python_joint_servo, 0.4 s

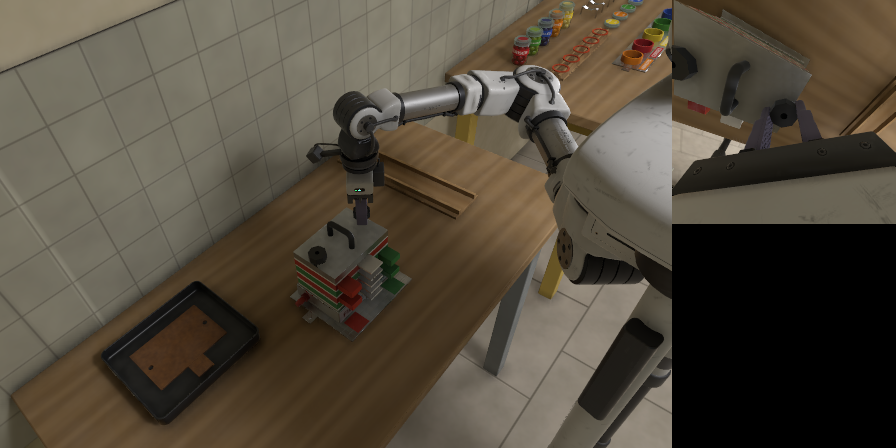R joints 39 96 -77 118 -78 99 -151, 633 143 167, 0 0 -100, 78 -63 0, 32. Torso joints 665. Base. Camera 52 582 856, 60 -39 -70, -60 -80 -7
arm.servo_j([0.688, 1.675, -1.345, 2.058, -1.369, 1.721, -2.635])
arm.gripper.move(0.032)
torso.move(0.665)
base.move(0.000, 0.000, 0.000)

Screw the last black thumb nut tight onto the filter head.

arm.servo_j([0.688, 1.666, -1.359, 2.063, -1.383, 1.712, -2.634])
arm.gripper.move(0.022)
